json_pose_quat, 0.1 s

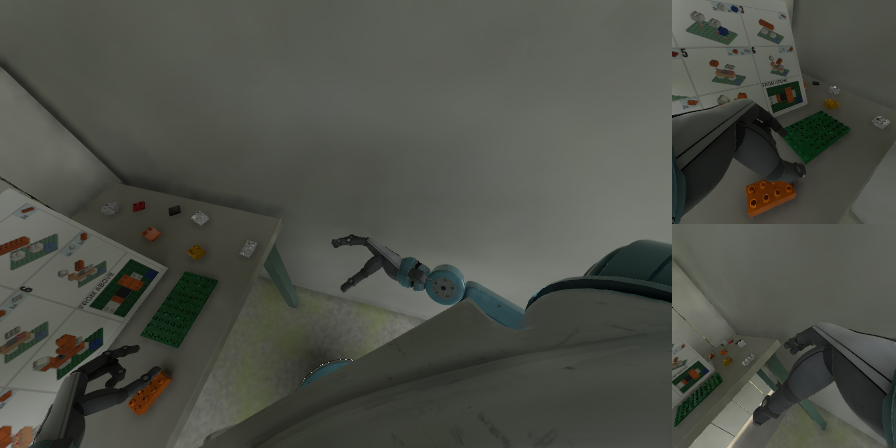R 354 -139 77, 24 91 -34, 96 -27 -5, 96, tips 15 -12 123, 21 106 124, 4 106 125. L 341 291 57, 37 -58 -72, -84 -54 0, 34, tips 15 -13 125, 15 -80 126, 7 -43 74. Base. Camera 151 -31 558, 53 -25 -81, -43 -90 0
{"right": {"position": [0.354, -0.139, 0.077], "rotation": [0.363, -0.661, -0.481, -0.447], "gripper": 0.096, "thumb": [0.015, -0.012, 0.123], "index": [0.021, 0.106, 0.124], "middle": [0.004, 0.106, 0.125]}, "left": {"position": [0.341, 0.291, 0.057], "rotation": [0.178, 0.814, -0.446, 0.327], "gripper": 0.034, "thumb": [0.015, -0.013, 0.125], "index": [0.015, -0.080, 0.126], "middle": [0.007, -0.043, 0.074]}, "base": [0.000, 0.000, 0.000]}

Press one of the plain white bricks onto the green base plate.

{"right": {"position": [0.354, -0.140, 0.077]}, "left": {"position": [0.385, 0.278, 0.064], "rotation": [0.177, 0.813, -0.445, 0.330], "thumb": [0.016, -0.013, 0.124]}}
